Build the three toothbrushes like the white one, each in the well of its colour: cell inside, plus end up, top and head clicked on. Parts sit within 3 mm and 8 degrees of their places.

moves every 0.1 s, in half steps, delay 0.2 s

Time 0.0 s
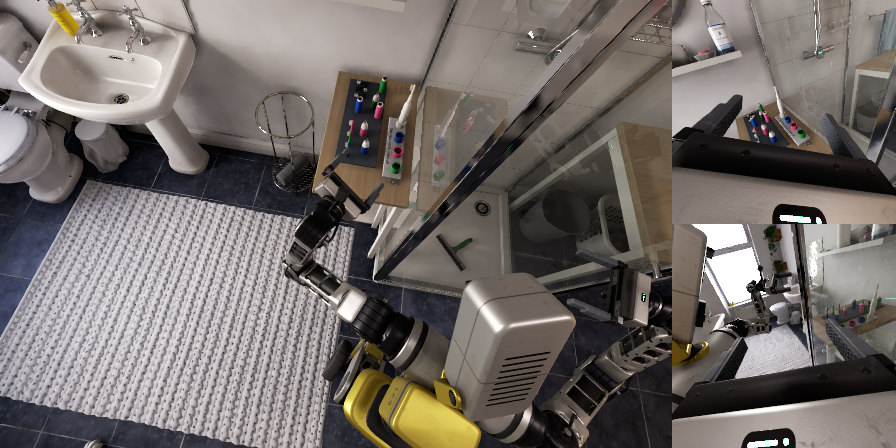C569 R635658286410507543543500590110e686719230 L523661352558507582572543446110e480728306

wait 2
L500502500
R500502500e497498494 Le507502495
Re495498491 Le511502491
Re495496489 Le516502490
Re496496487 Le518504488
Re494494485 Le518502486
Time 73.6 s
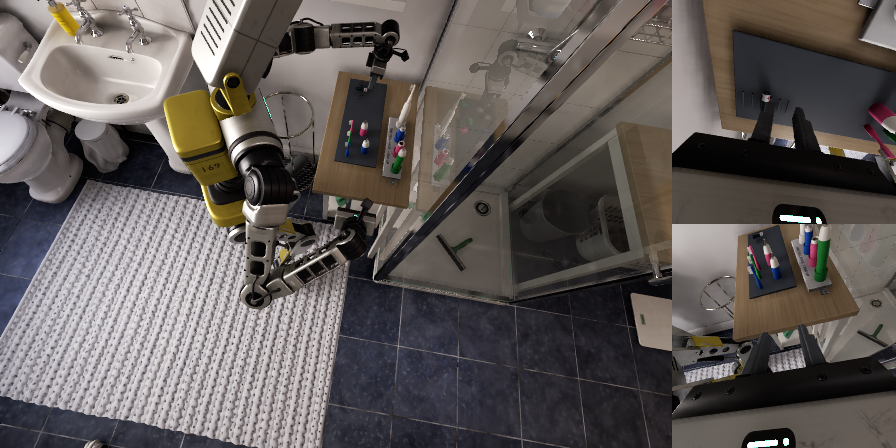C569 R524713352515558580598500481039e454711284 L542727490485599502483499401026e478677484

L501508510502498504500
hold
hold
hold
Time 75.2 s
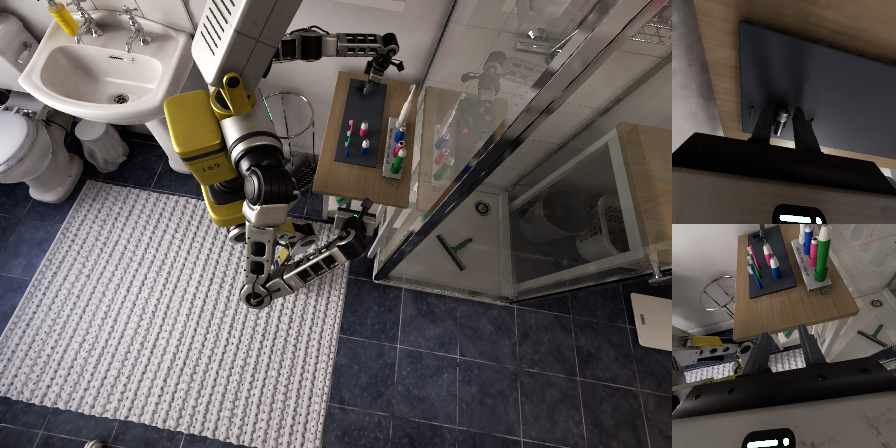C569 R524713352515558580598500481039e454711284 L540742496477597503484500401026e483678477

hold
hold
hold
hold
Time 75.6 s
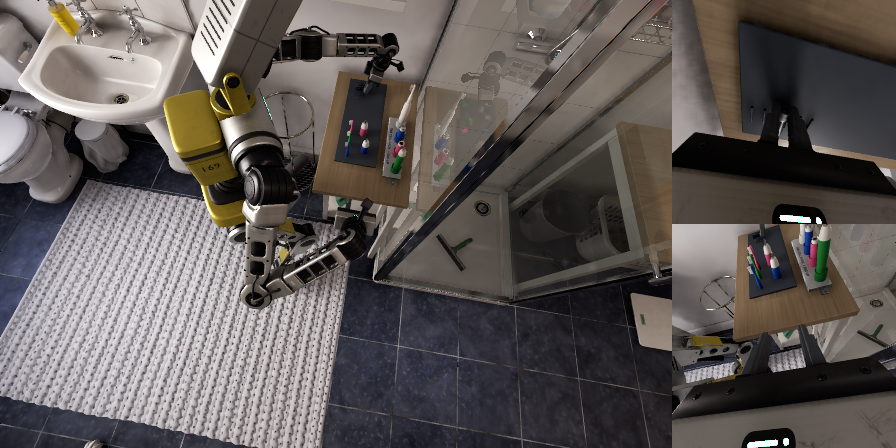C569 R524713352515558580598500481039e454711284 L540742496477597503484500401013e483678477

hold
L500486500
L502470497499500497500
L510460478498502487500
L517458459495504476500e459522539
L523458439493506464500
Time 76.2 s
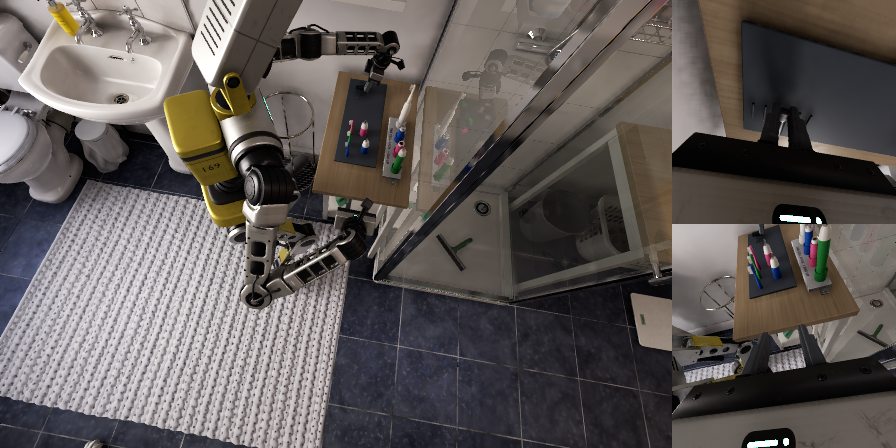C569 R524713352515558580598500481039e454711284 L540738495478598503484500401013e482678479

L529460425492506454500
L535462411490508448500
L537466406487510446500
L538468405485510445500
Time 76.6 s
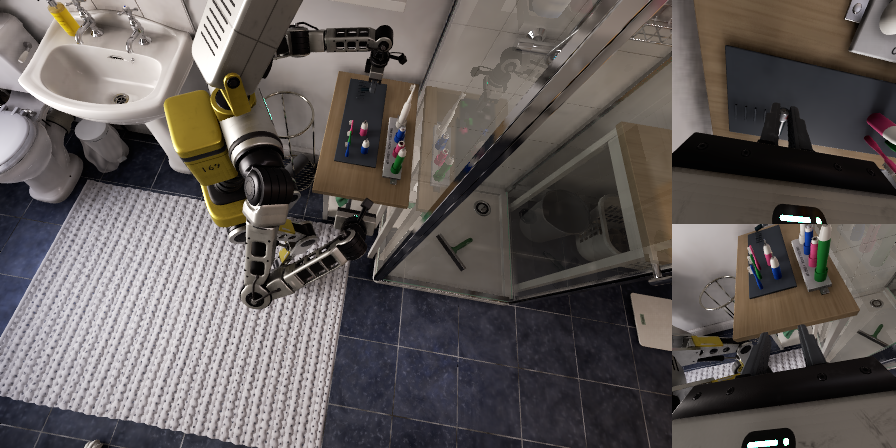C569 R524713352515558580598500481039e454711284 L545729483504600500480501402013e471684488

L537468404484510447500
L535468403484510447500e472546489
L535468403484510447500
L534470400484510447500
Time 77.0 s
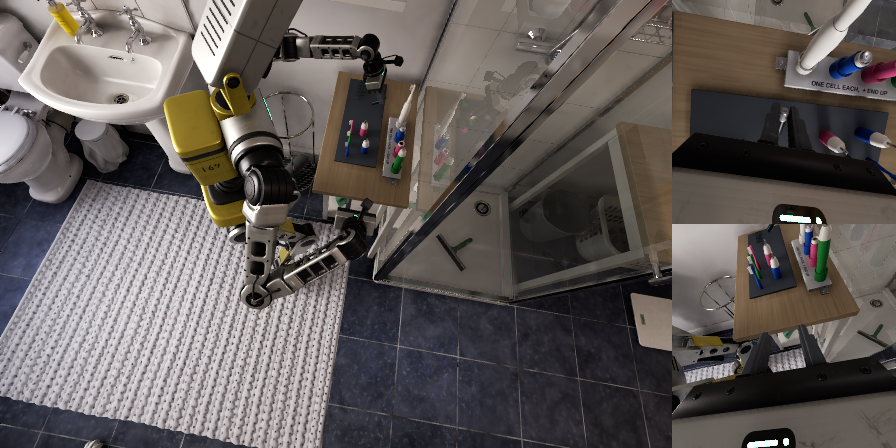C569 R524713352515558580598500481039e454711284 L553722462543589488474500404013e463692490

L533470402482508446500
L531472402481508448500
L531472402481510448500
L525476413483510453500
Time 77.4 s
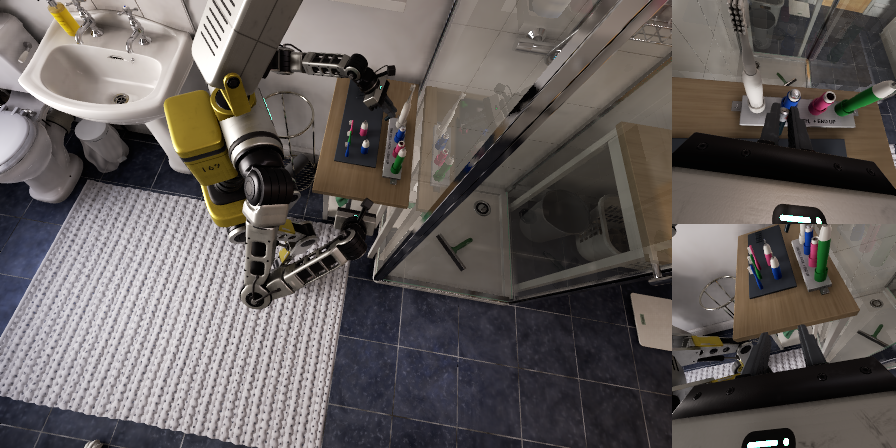C569 R524713352515558580598500481039e454711284 L561715441574563475467500405013e458702484

L519484430484506463500
L513492452487504474500
L508498470493504484500
L503500486498502492500
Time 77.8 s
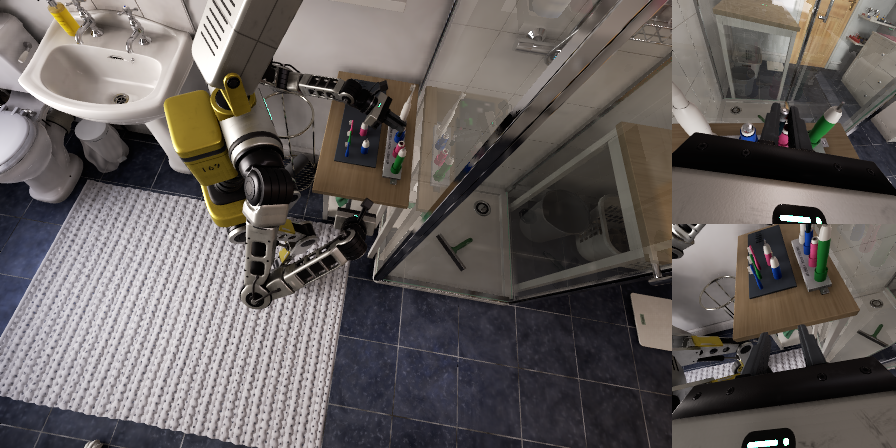C569 R524713352515558580598500481039e454711284 L566710422588531464462500408013e456713473

hold
hold
hold
hold
